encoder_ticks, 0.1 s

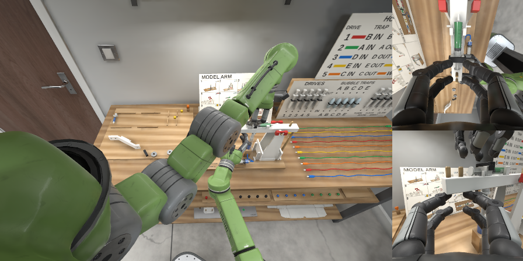R joints -45 8 11 70 -88 -47 -159, 628 116 175, 99 9 9, 9 -100 1, 20, tips 18 -18 147, 18 18 146, -18 18 146, -18 -18 146. L joints -13 49 46 15 57 -149 103, 646 81 271, -5 8 -100, -87 -49 0, 18, tips 19 17 146, 18 -17 146, -18 -17 146, -18 17 146. Torso joints 776. Base. Head 29 49. Camera 103 38 770, 58 32 -75, 48 -88 0
1542,2140,2169,2840,1044,1518,237,20,18,-18,147,18,18,146,-18,18,146,-18,-18,146,1896,2607,2573,2214,2699,347,3219,18,19,17,146,18,-17,146,-18,-17,146,-18,17,146,776,0,0,2048,2375,2601

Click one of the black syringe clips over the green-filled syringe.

1542,2141,2169,2839,1044,1518,238,20,18,-18,146,18,18,146,-18,18,147,-18,-18,147,1908,2562,2614,2236,2718,361,3206,16,19,16,146,18,-15,146,-18,-15,146,-18,15,146,776,0,0,2048,2376,2601
